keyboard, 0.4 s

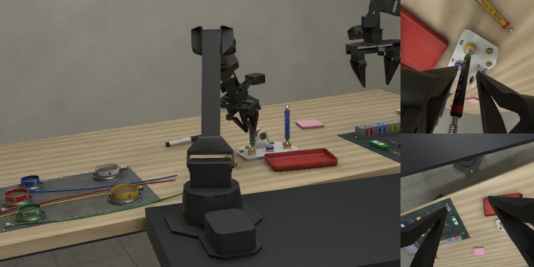R 441 383 1713, 2 100 -3, -96 1 -28, 66. L 122 550 1886, 36 90 24, -59 3 81, 30. Camera 638, -1 28 96, 100 4 0

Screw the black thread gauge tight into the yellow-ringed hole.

L> d5 r5 s2 q37
